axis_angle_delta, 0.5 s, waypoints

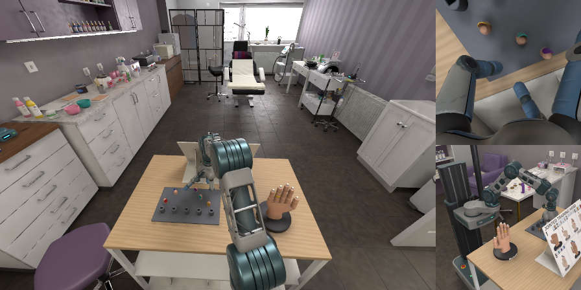R 593 282 66, 0 0 -100, 93 38 0, 32, tips 0 -25 157, 124 0 138, 0 26 157, -124 0 139. Base. Camera 27 173 752, 80 9 -59, 11 -99 0

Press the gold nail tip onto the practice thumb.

position: -0.5 -0.1 0.9; rotation: 0.08 0.01 1.00 6.5; gripper: 2.0; thumb: 0.0 0.7 -0.3; index: -0.1 0.0 0.1; middle: 0.0 -1.0 -0.4; ring: 0.1 0.0 0.1
base: 0.0 0.0 0.0
